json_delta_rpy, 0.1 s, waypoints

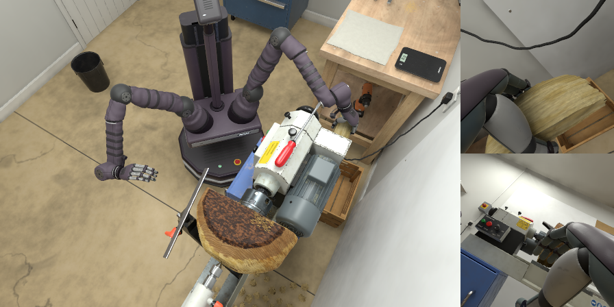R 463 -390 810, 42 84 -34, 17 30 94, 74, tips 15 -2 140, 21 86 141, 4 87 140, -13 87 136, -28 90 121. L 416 557 746, -9 -10 -99, -67 -73 14, 46, tips 15 -2 141, 21 -69 140, 4 -57 138, -13 -61 135, -27 -71 120. Camera 1102 -147 2053, -47 9 -88, 24 97 -3

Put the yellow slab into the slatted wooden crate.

{"right": {"position": {"x": 0.3, "y": 0.2, "z": -16.7}, "rotation": {"roll": 0.2, "pitch": -0.1, "yaw": 0.6}, "thumb": {"thumb_x": 0.0, "thumb_y": -0.2, "thumb_z": 0.0}, "index": {"index_x": 0.0, "index_y": 0.2, "index_z": 0.0}, "middle": {"middle_x": 0.0, "middle_y": 0.3, "middle_z": 0.0}, "ring": {"ring_x": 0.0, "ring_y": 0.2, "ring_z": 0.0}, "little": {"little_x": 0.0, "little_y": -0.3, "little_z": -0.2}}, "left": {"position": {"x": 0.2, "y": 0.1, "z": -15.8}, "grip": 0.27, "thumb": {"thumb_x": 0.2, "thumb_y": -16.4, "thumb_z": 0.1}, "index": {"index_x": -0.6, "index_y": 11.7, "index_z": -2.0}, "middle": {"middle_x": 0.0, "middle_y": -0.1, "middle_z": 0.0}, "ring": {"ring_x": 0.0, "ring_y": -0.1, "ring_z": 0.0}, "little": {"little_x": -0.6, "little_y": 2.6, "little_z": -0.4}}}
